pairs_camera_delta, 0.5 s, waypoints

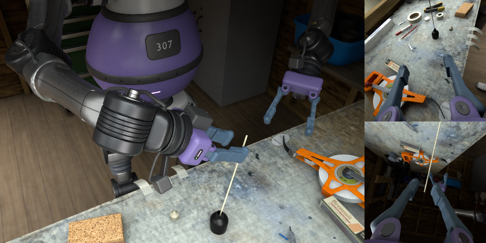R 84 41 543, 76 19 62, -43 -57 70, 30. L 247 4 738, -38 90 -20, -88 -29 37, 80. Camera 618, 0 -78 -63

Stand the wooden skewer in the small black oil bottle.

R: position x=-58 y=-15 z=-48 grip=+30 | L: position x=+0 y=+0 z=+0 rotation rx=-0.1 ry=+0.0 rz=+0.1
